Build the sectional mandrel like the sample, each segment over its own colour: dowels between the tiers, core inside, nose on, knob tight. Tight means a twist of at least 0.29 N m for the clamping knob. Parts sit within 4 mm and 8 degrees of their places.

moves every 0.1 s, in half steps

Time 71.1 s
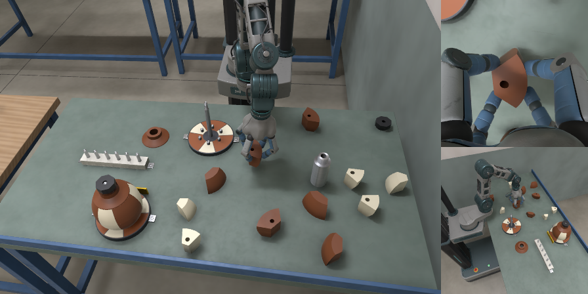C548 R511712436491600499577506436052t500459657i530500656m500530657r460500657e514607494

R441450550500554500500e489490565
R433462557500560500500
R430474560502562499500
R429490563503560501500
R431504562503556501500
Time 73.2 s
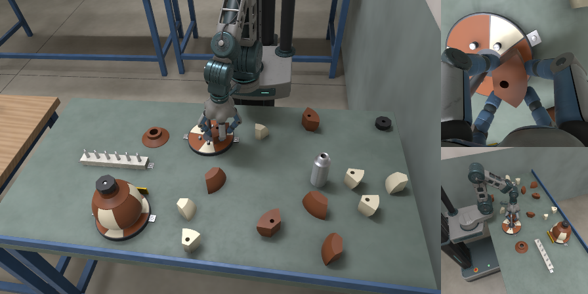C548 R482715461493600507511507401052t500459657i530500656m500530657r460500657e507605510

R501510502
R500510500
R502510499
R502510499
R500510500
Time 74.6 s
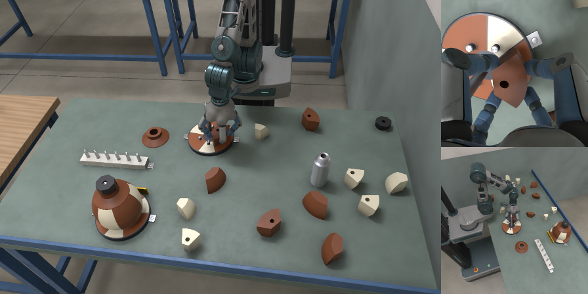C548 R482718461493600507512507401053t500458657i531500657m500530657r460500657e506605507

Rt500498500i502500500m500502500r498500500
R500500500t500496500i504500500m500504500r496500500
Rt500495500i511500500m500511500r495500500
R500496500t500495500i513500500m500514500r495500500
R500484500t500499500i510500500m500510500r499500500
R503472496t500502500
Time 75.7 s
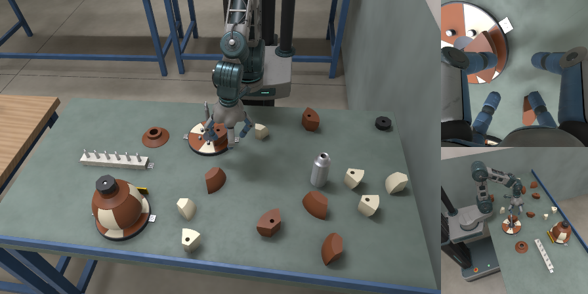C548 R491708447494600507510507401072t500454657i545500657m500545657r454500657e509605502

R547478393494508494500
R545484389493508495500
R544488388493508495500
R541496387494508494500
R541502387493508495500
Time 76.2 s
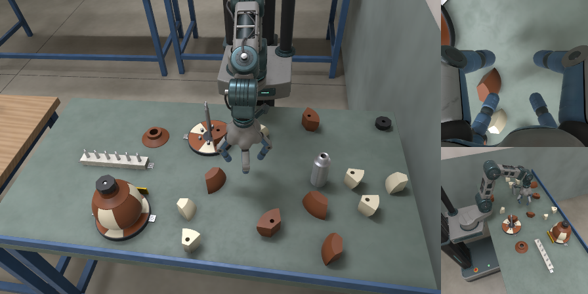C548 R503704417499600503502503400078t500451657i548500657m500548657r451500657e510611481

R540508385493508495500
R541512387492510493500
R536518390490510494500
R533522396490510494500
R529524411491508496500
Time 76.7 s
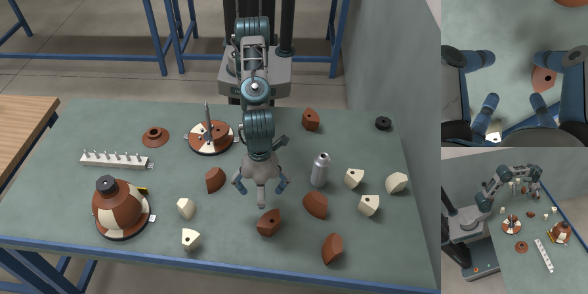C548 R514707388503600498494498400078t500451657i548500657m500548657r451500657e512627460

R523526429493508495500
R515522449494506497500
R507516467494504497500
R504508482
hold
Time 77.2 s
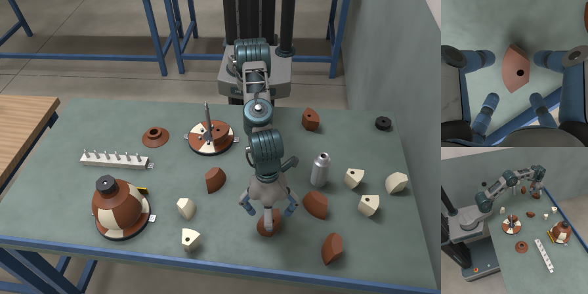C548 R518712375505600494489494401078t500451657i548500657m500548657r451500657e512639451

hold
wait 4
R498500501
hold
hold
hold
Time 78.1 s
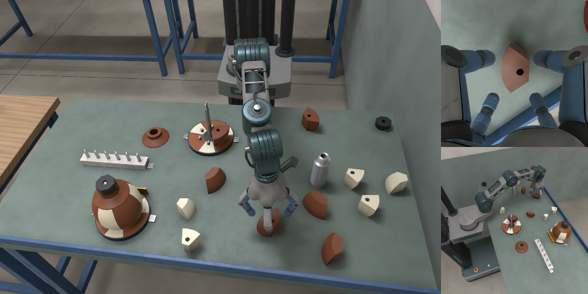C548 R518712375506600493489494401078t500451657i548500657m500548657r451500657e511639451

R498512501
R496526502
R498534501
R498536501t500504500i496500500m500496500r505500500
R500530500
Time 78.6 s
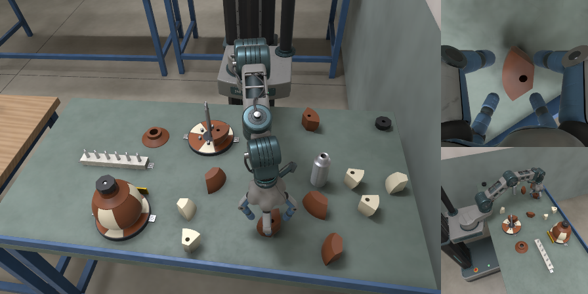C548 R517719376506600493489494401077t500452657i548500657m500548657r452500657e511640451

R500522500t500504500r505500500
R500510500t500504500i496500500m500496500r505500500
Rt500504500i496500500m500496500r505500500
Rt500504500r505500500
Rt500504500i501500500m500496500r505500500
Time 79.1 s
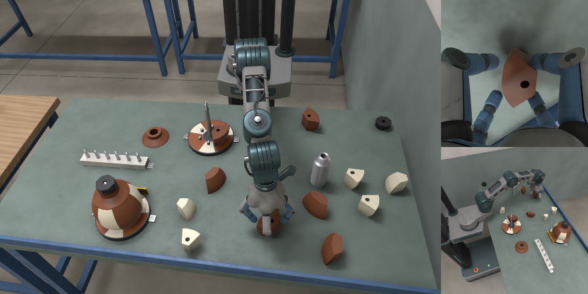C548 R517722376506600493489494401065t500458657i543500657m500542657r460500657e511641450

Rt500504500m500501500r505500500
Rt500504500r505500500
Rt500504500r505500500
Rt500504500r505500500
Rt500504500r505500500
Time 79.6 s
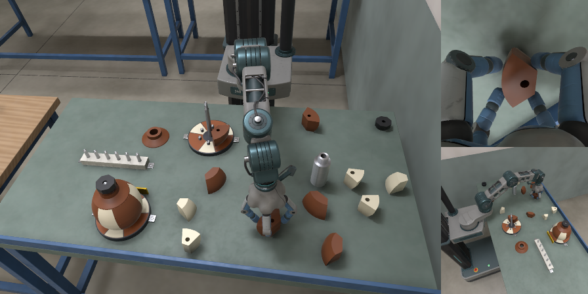C548 R517722376506600493489494401060t500465657i544500657m500543657r467500657e511641450

Rt500504500r505500500
Rt500504500r505500500
Rt500504500r499500500
Rt500499500r501500499
Rt500504498i490500498m500491498r509500496
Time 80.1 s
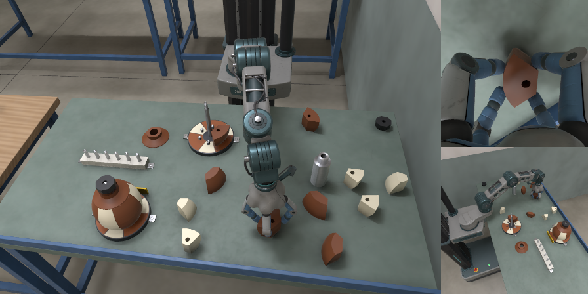C548 R517722376506600493489494401056t500469657i545500657m500543657r470500657e511641450

Rt500510496i482500495m500482495r518500493
Rt500514495i476500493m500476493r523500490
R500498500500498500500t500512495m500478493
R496488502
R491474505500496500500
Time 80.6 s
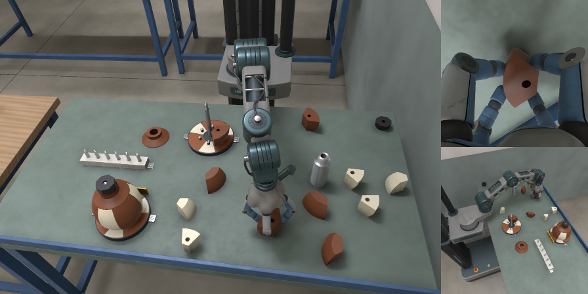C548 R517720376506600493490494401050t500472656i543500657m500541657r473500656e511640450

R477462512500488500500
R463454520500480500500
R446448531500474500500
R435442544500468500500
R426444556502466499500
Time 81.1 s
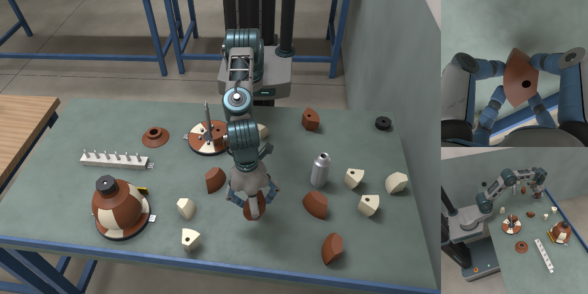C548 R504707384507600494513493401050t500472656i543500657m500541657r473500656e505630457

R422448562502466499500
R422454567502464499500
R424458573501464502500
R424464578501464502500
R428470582502464499500
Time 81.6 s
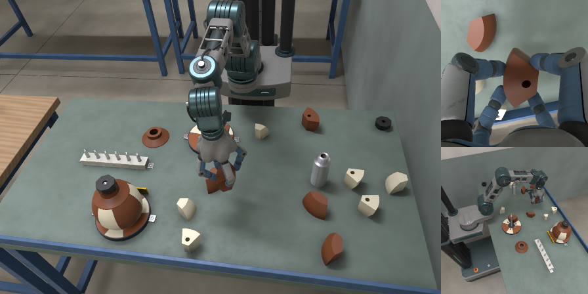C548 R484697403508600497544493411050t500472656i543500657m500541657r473500656e494617472

R430480585502462499500e479468559
R433486591503462501500e485470560
R439494594503464501500
R440500596502466499500
R444508598502466499500
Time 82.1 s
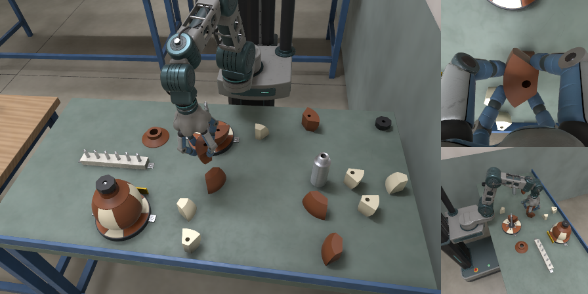C548 R467695428509600500572493431050t500472656i543500657m500541657r473500656e489609489

R452516601501464502500
R459524601501466502500
R464530601503468501500t500510496i477501492m501478492
R472536595503470501500
R479540588503474501500
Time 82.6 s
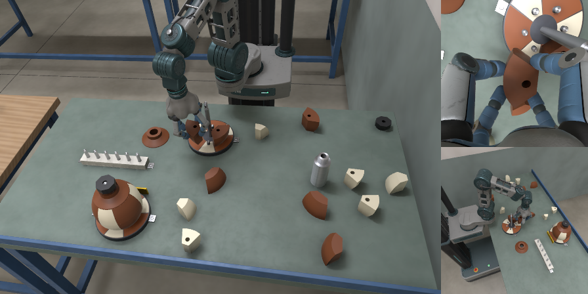C548 R458703454508600502589494455050t500472656i543500657m500541657r473500656e488605505

R488540575503484501500
R494536556
R502532533500498500500
R507526517i477501492m501478492r520501490
Ri477501492m501478492r520501490
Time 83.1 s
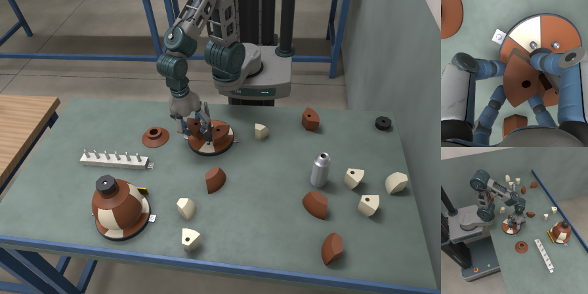C548 R457712465508600503591494460050t500472656i543500657m500541657r473500656e487605510

R503502501i477501492m501478492r520501490
Ri477501492m501478492r520501490
Ri477501492m501478492r520501490
R500500500i477501493m501478493r520501491
R502504499501502502500i477501492m502478492r520501491
R504508498i477501492m502478492r520501491
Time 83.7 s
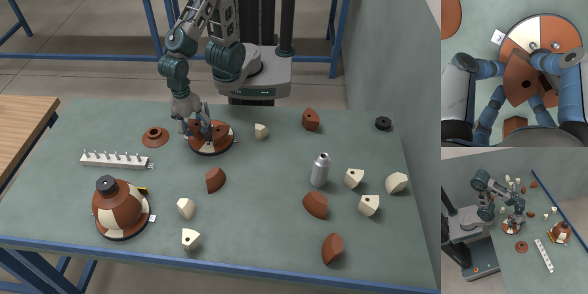C548 R458713465507600503591495459050t500472656i543500657m500541657r473500656e488605510

R504508498504502503500i477501492m502478492r520501490
R503510501i477501492m502478492r520501490
R502510499i477501492m502478492r520501490
R500510500i477501492m502478492r520501490
R500510500i477502493m502478493r520501491
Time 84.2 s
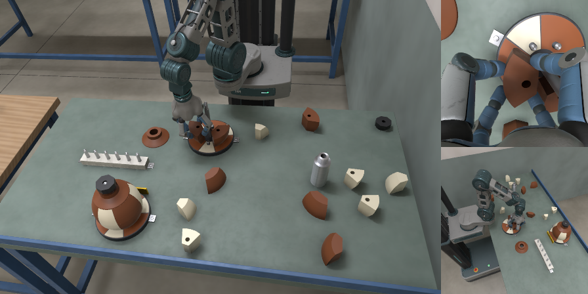C548 R458716465507600505591496459050t500472656i542500657m500541657r473500656e487605507

R498512501i477502493m502478493r520502491
R498510501i477502493m502478493r520502491
R498510501i477502492m502477492r520502490
R500510500i476502492m502477492r520502490
R500506500i476502492m502477492r520502490
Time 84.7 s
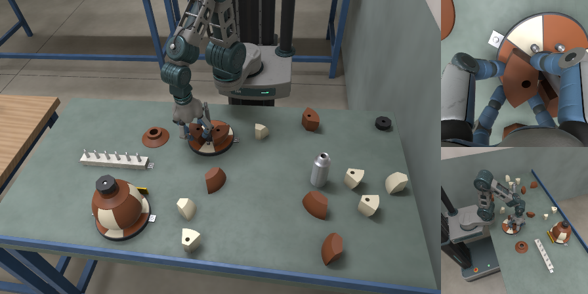C548 R458718465507600504591496458050t500471656i543500657m500540656r473500656e485606506

R500498500i476502492m502478492r520502491
Ri477502492m502478492r520502491
Ri476502492m502478492r520502491
Ri476502492m502478492r520502491
Rt500509497i476502493m502478493r520502491
Ri476502493m502478493r520502491
R498500501t500506498i485501496m501486496r512501495
R498502501t500501499i497500499m500498499r502500499
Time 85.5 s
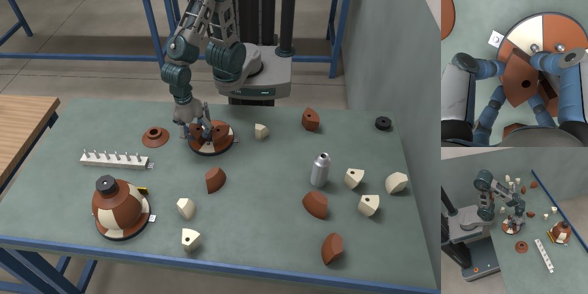C548 R458718465507600505591496458051t500471656i543500657m500541657r473500656e485606506

Rt500498500i502500500m500502500r498500500
Rt500497500i504500500m500504500r496500500
R500500500t500489500i508500500m500508500r488500500
R502498499t500486500i509500500m500510500r483500500
R502492499t500489501i504500500m500506501r487500501
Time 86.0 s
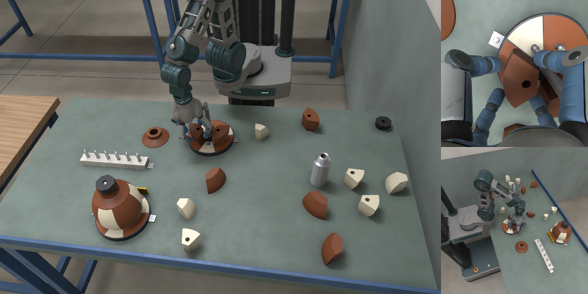C548 R458718465507600505591496458069t500461656i550500657m500549657r462500657e485606506

R500482500i498500501m500499501
R501466502t500498501i493500501m500494501
R503446501i494500500
R512426501
R524412503
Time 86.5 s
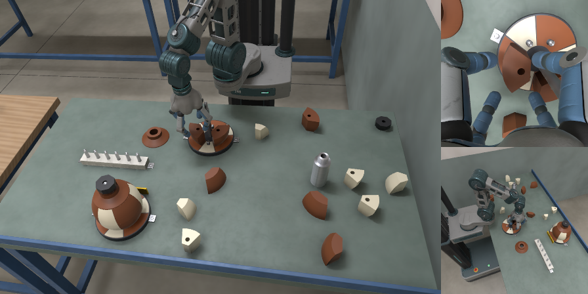C548 R459706465506600504591496458072t500455657i546500657m500546658r456500657e491605513

R540404506500504500500t500496500i503500500m500503500r495500500
R559406509500514500500m500504500
R576416511501524502500r496500500
R591430512501530502500
R602444516501536502500i501500500
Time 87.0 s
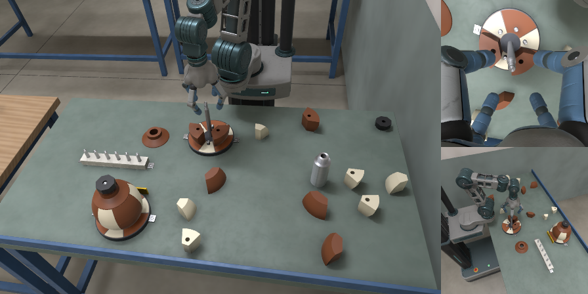C548 R476683467504600502583498445078t500451657i548500657m500549658r451500657e507609528

R608460519502542504500e574522544
R614476518500544504500
R618492516500546504500
R616504517499548503500
R614516518499548503500
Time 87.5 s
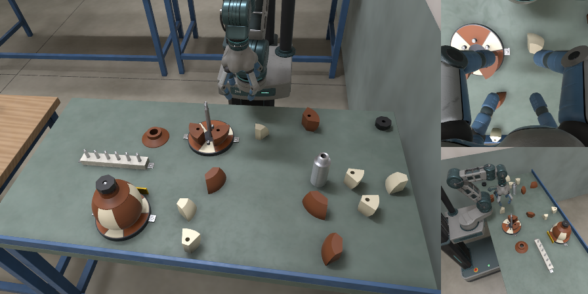C548 R505678472500600500554500416079t500451657i549500657m500549658r451500657e522614542

R614526518499546503500
R611534517498546501500
R607540517499546498500
R604548516498546501500
R603554515496544502500
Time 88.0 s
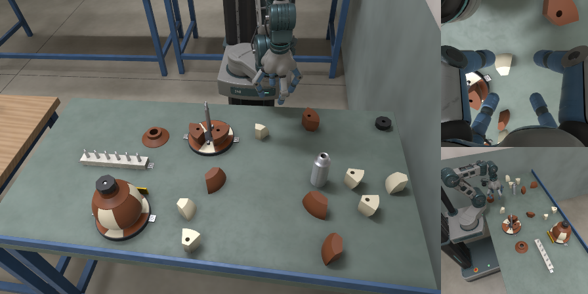C548 R535687476497600500513500401079t500451657i549500657m500549658r451500657e528613547

R602560516496544502500
R595564517496544502500
R589566513495544503500
R579564512495540503500
R567556510494536501500
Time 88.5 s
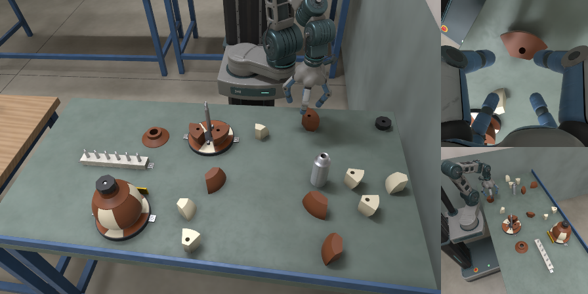C548 R559704480492600498473496404079t500451657i549500657m500549658r451500657e536606539

R549546507496530500500
R531534504497522499500
R519522501497514499500
hold
hold
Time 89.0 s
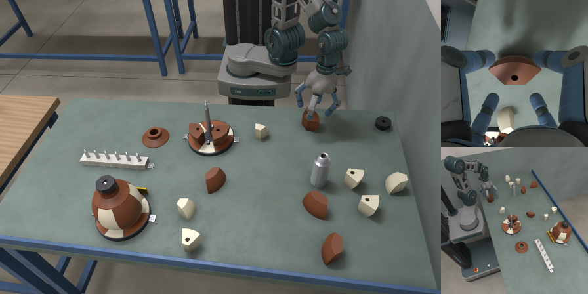C548 R567712481490599497456493410079t500451657i549500657m500549658r451500657e543605533

hold
hold
R499512498501500497500e512498498
R497524499501498497500e521498493
R497534499e523500488
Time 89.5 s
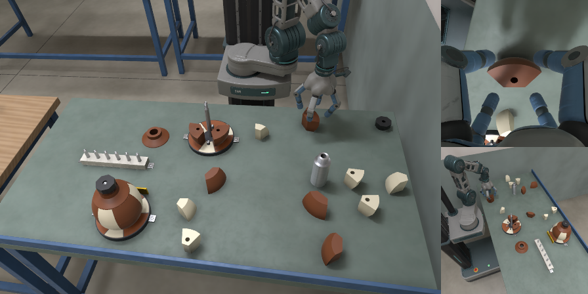C548 R567715481492600498457494410079t500451657i549500657m500549658r451500657e546605532

R497536499499500498500t500505500i495500500m500495500r505500500e523502483
R497530499e519502485
R500520500t500505500i495500500m500495500r505500500e512502489
R500510500t500505500i495500500m500495500r505500500e506502494
Rt500505500i495500500m500495500r505500500
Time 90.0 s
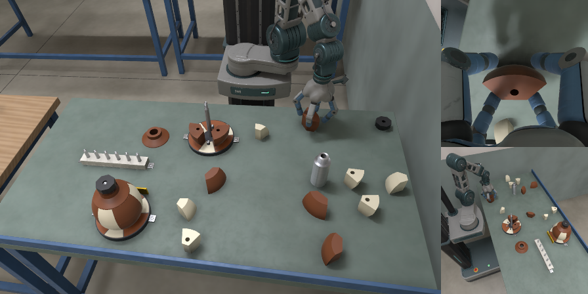C548 R567722481492600497457494410068t500457657i543500657m500544658r456500658e550606528

Rt500505500i495500500m500495500r505500500
R500500500t500505500i495500500m500499500r500500499
Rt500505500i495500500r499500500
Rt500505500i495500500
Rt500505500i495500500
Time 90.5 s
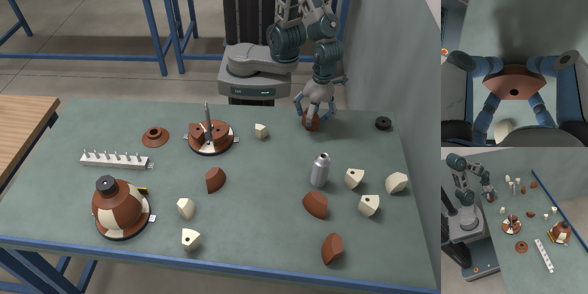C548 R567722481493600497457494410058t500465657i536500657m500542658r457500658e550606529

Rt500505500i495500500
Rt500505500i495500500
Rt500501500i495500500
Rt500501500i499500500m500498500r502500500
Rt500506498i491500497m500488497r511500498
Rt500513495i483500493m500479494r519500494
Rt500516493i477500490m500474491r524500492
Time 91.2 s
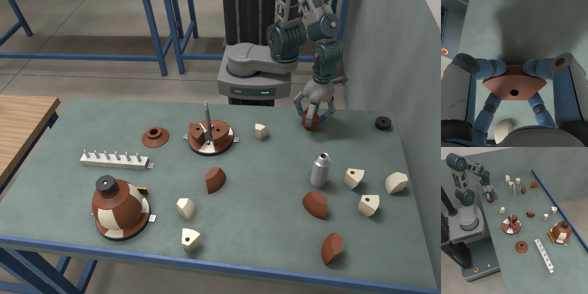C548 R567722481493600497457494410051t500471657i530500657m500541658r459500657e550606529

hold
Rt500514494i479500490r523500492
R498498501
R496488500500498500500
R491476500502494499500
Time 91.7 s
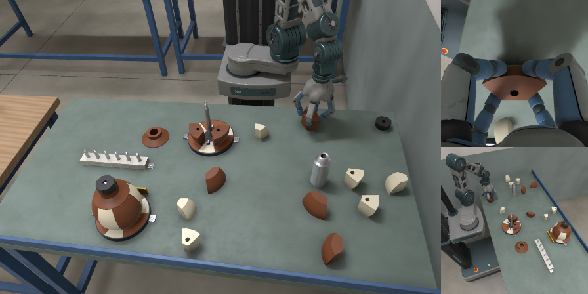C548 R566720481493600497458494410050t500472657i529500657m500541658r459500657e549605529

R475468500502486499500e489498535
R454464502504478498500e489498547
R432462505503470496500e487500552
R414462505504464495500e493500549
R401466506504462495500e504502537
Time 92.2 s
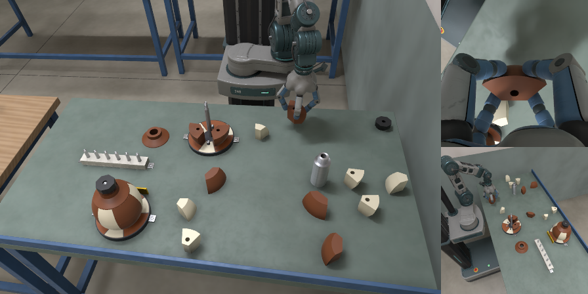C548 R550711482497600499482498402050t500472657i529500657m500541658r459500657e546605541

R394470505504462495500e511502521
R389476505503462496500e513500502
R389480505502464499500
R389486505501464502500
R387490506499464503500
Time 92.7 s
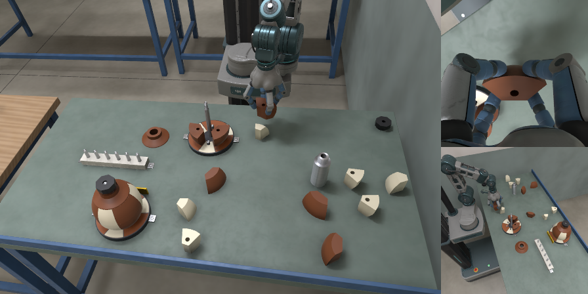C548 R521705483501600499516499401050t500472657i529500657m500541658r459500657e549605541

R387494506496464502500
R387498506495464503500
R387502506496464505500e467496447
R389506505496466505500e452496449
R395512507494468506500
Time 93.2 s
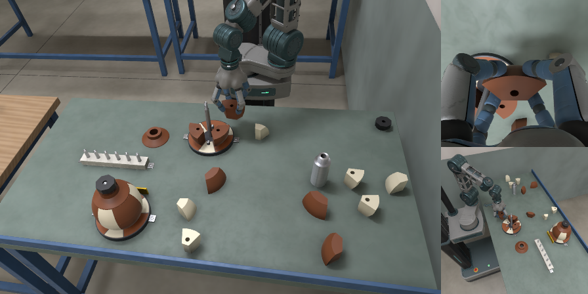C548 R491706485500600494547495412050t500472657i529500657m500541658r459500657e543605528

R400514504496470505500t500513495i480501491r524501492
R417516502497478504500i480501491r524501492
R435516501497486504500i480501491r524501492
R461518499i480501491r524501492
R482520496i480501491r524501492
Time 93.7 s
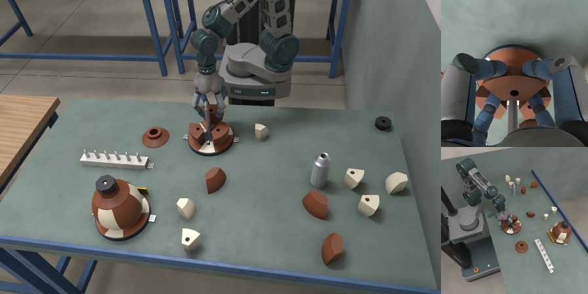C548 R474711486499600492560494420050t500471657i529500657m500541658r459500657e529606518

R495512496i480501491r524501492
R499504498i480501491r524501492
Ri480502491r524502492
Ri480502491m499474491r524502492
Ri480502491m499474491r524502492
R499502498500498500500i480502491m499474491r524502492
R500506496499498498500i480502491m499474491r524502492
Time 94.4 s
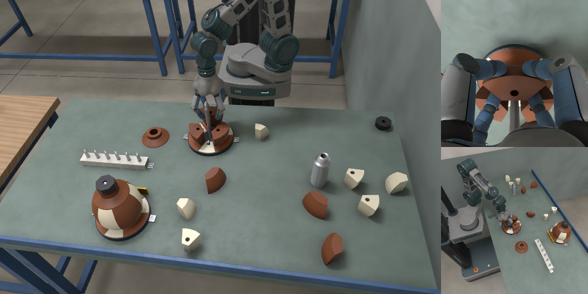C548 R474712485499600492560494420050t500471657i529500657m500541658r459500657e527606517

R497510495501498497500i480502491m499474491r524502492
R498510496i480502491m499474491r524502492
R500510500i480502491m499474490r524502491
R501510502i480502491m499474490r524502491
R500510500i480502491m499474490r524502491
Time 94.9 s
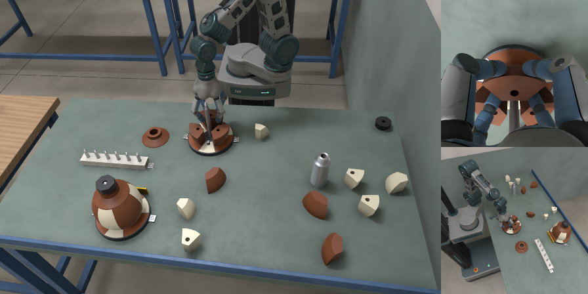C548 R474715484500600492561494421050t500471657i529500657m500541658r459500657e525607516

R498512501i480502491m499475491r524502492
R499510503i480502491m499475491r524502492
R501510502i480502491m499475491r523502492
R500510500i480502491m499475491r524502492
R500506500500500500500i480502491m499475491r524502492
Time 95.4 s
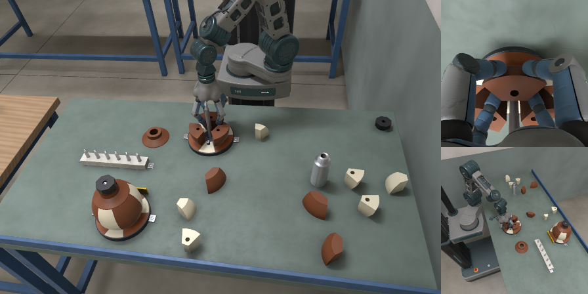C548 R474718484500600492561494421050t500471657i529500657m500541658r459500657e523607515

R500498500i480502491m499475491r523502492
Ri480502491m499475491r523502492
Ri480502491m499475491r524502492
Ri480502491m499475491r524502492
Ri480502491m499475491r524502492
Rt500512495i480502491m499475491r524502492
R498502501t500509497i486502494m499482494r517502495
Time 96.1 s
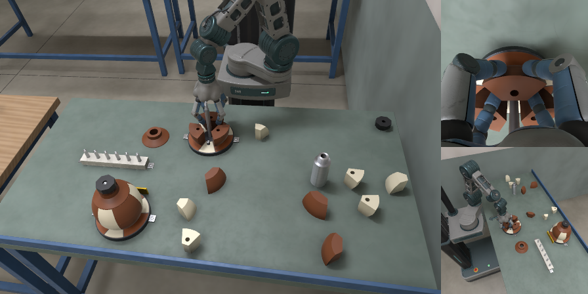C548 R474718484500600492561494421050t500471657i529500657m500541658r459500657e523607515

Rt500503499i496501499m500495499r505501499
Rt500499500i501500500m500501500r499500500
Rt500497500i503500500m500503500r497500500
R500500500t500493500i506500500m500505500r495500500
Rt500484500i515500500m500510500r489500500
R500494500t500487500i513500500m500508499r493500500
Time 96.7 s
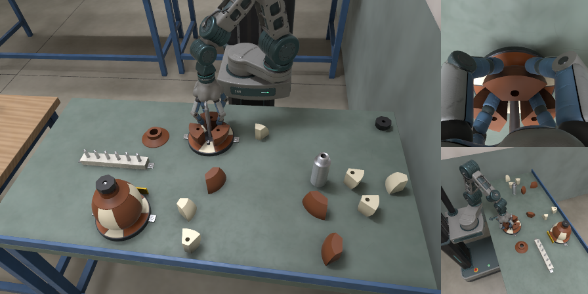C548 R473718484500600492561494421065t500463657i536500657m500547658r453500658e523607515

R500484500i509500500m500501500r499500500
R504474503i503500500m500494500r505500500
R523468513m500494500r506500500
R546464518
R575462509500502500500
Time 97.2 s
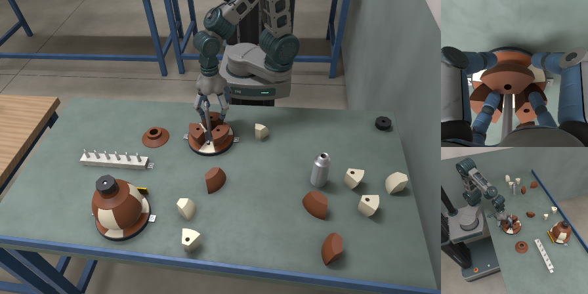C548 R478711486500600492561494421072t500455657i545500657m500546658r454500658e531606520

R595460494502506499500t500504500i495500500m500495500r505500500
R603462481504508498500m500495500r505500500
R605466471504508498500t500504500i495500500m500495500r505500500
R606470461504510498500t500500501i499500500m500498500r502500500
R606472456505510497500t500504499i493500498m500492498r508500498
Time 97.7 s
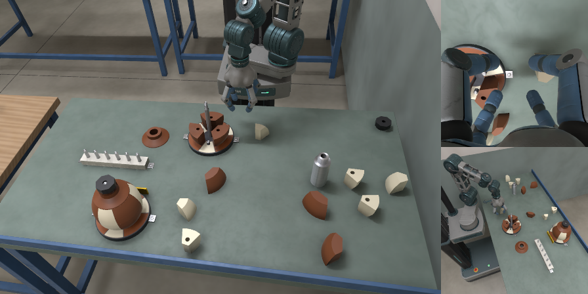C548 R505701481499600494555496416063t500459657i540500657m500540657r460500658e548605535

R605474450505510497500t500500501i499500500m500499500r501500500
R602476445505510497500t500506499i491500498m500491498r509500498
R602480440504512498500t500500501i501500500m500501500r499500500
R600484437504512498500i503500501m500502501r497500501
R599488435504510498500
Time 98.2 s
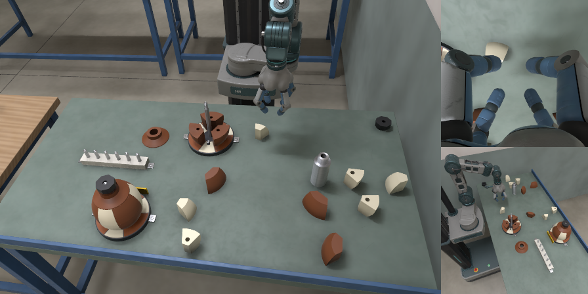C548 R532695467499600499545500411056t500461658i536500656m500536657r464500657e546605534

R596490430501510497500i503500501m500503501
R594492426501512497500
R593496425499512498500
R592502421499512498500e525522425
R588506419498512496500
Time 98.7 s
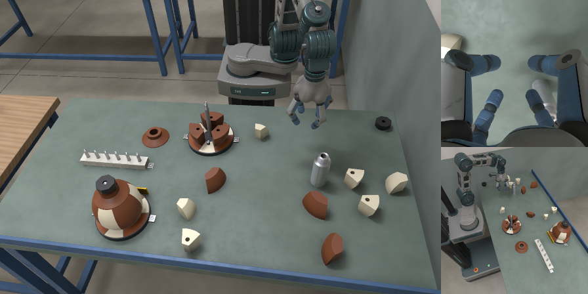C548 R557693448499600501536501407059t500461658i539500657m500539658r461500658e549608516

R586510415496512497500
R582514412497512499500
R580522412499512498500
R575530412499512498500
R567540414499512498500
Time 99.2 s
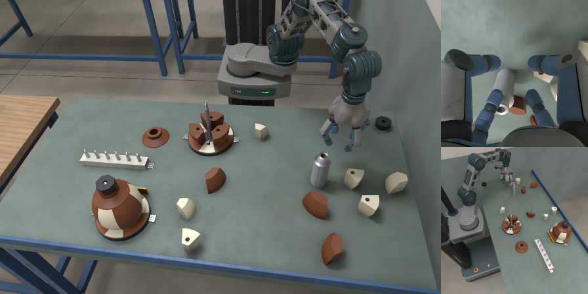C548 R579697426499600501525501403059t500461658i539500657m500539658r461500658e557619492

R559548420496512497500
R545554435496510497500
R532554453497508499500
R516548471
R508538485
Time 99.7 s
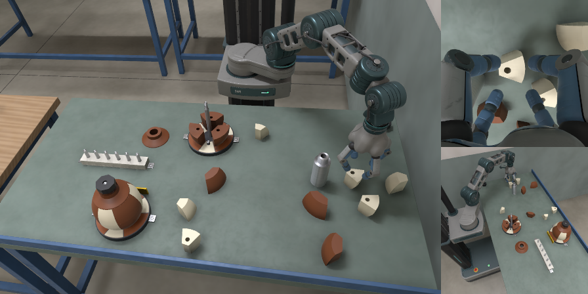C548 R589710411499600501517501401059t500461658i539500657m500539658r461500658e562633476

R502522495498500496500
hold
R499500498
hold
R500504500
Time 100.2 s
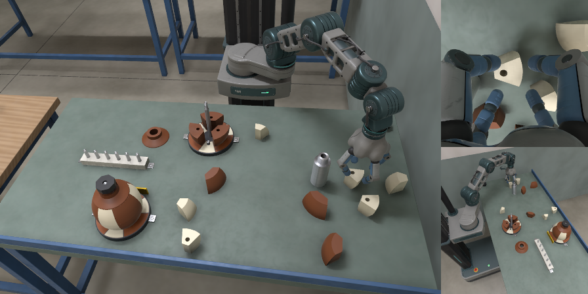C548 R590713410500600500517500401059t500461658i539500657m500539658r461500658e562634476

R496516500500498500500
R494528501500496500500e504512500
R496530500500496500500
R498524501
R498514501
